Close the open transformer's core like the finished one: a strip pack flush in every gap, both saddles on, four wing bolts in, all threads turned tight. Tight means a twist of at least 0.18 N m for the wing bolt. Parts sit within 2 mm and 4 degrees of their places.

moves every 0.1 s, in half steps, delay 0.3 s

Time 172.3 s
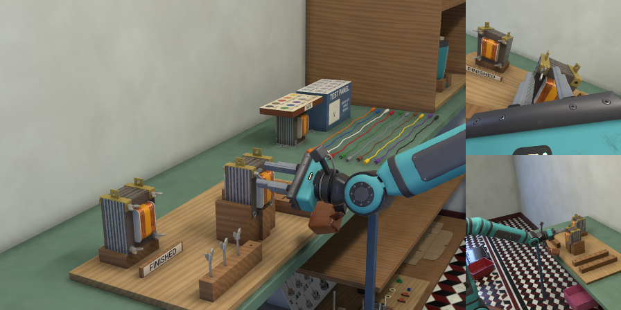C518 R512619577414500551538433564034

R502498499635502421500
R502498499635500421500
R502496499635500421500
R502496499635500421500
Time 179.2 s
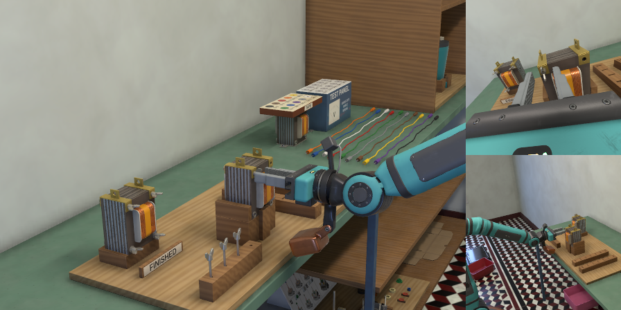C518 R512619577414500551551507586034

R503496498620500428500
R503496498630500424500
R502498499633500422500
R502498499633500422500
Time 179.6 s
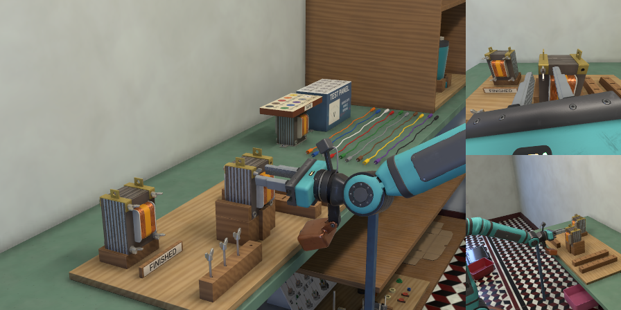C518 R512619577414500551548469582034

R503498501633502422500
R502498499635502421500
R502498499635502421500
R502498499635500421500
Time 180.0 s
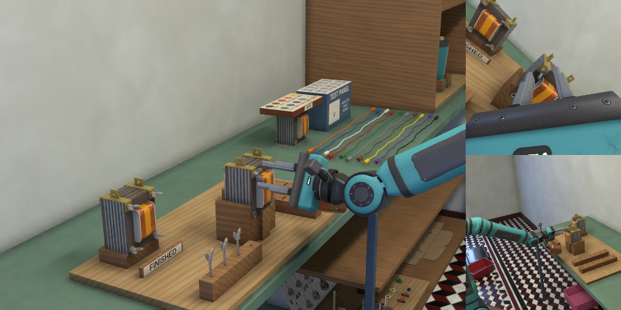C518 R512619577414500551521409536034

R502496499635500421500
R503496501635500421500
R502496499635500421500
R502498499635500421500
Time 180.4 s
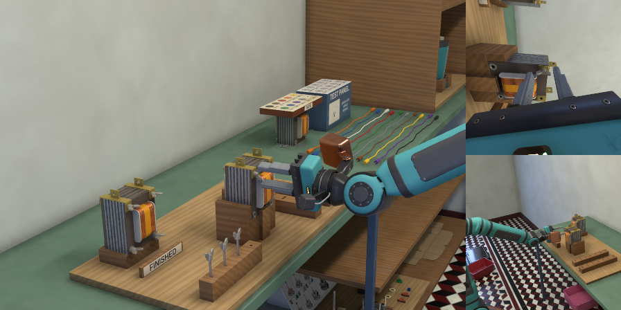C518 R512619577414500551480408467034

R502498499635500421500
R502498499635500421500
R503498501635500421500
R502498499635500421500
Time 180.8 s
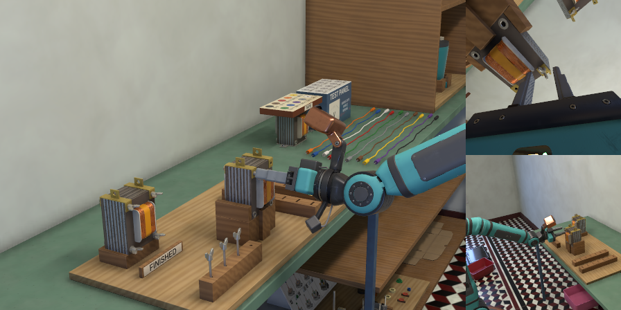C518 R512619577414500551451467419034

R503498501635500421500
R502496499632500420500
R502496499634500419500
R502496499634500419500
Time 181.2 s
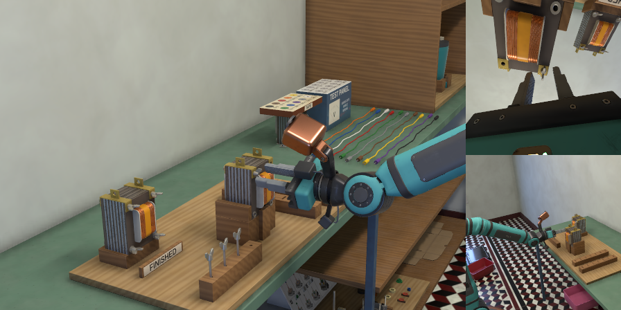C518 R512619577414500551455548425034

R500498500634500419500
R500498500634500419500
R500498500634500419500
R502496499634500419500
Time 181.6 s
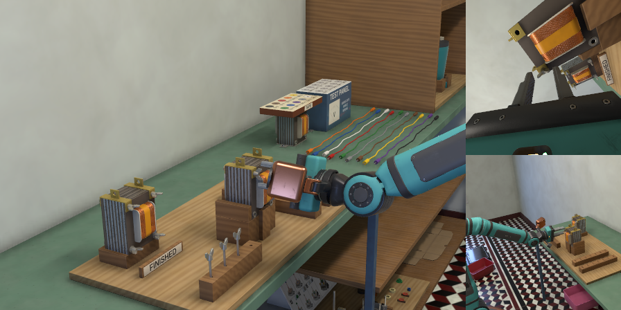C518 R512619577414500551488597481034

R503496501633500422500
R503496501609500436500
R503498501570500457500
hold
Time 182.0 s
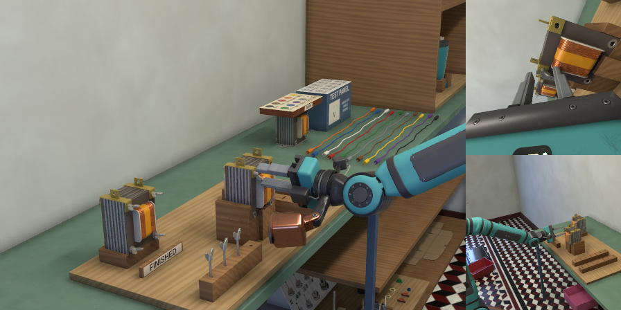C518 R512619577414500551529582549034

hold
R502496499
hold
hold
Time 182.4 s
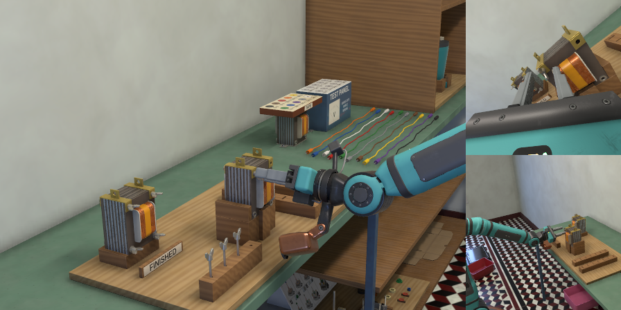C518 R512619578414500551544549575034

R502498499500500500495
hold
R502498499501500502471
hold
hold
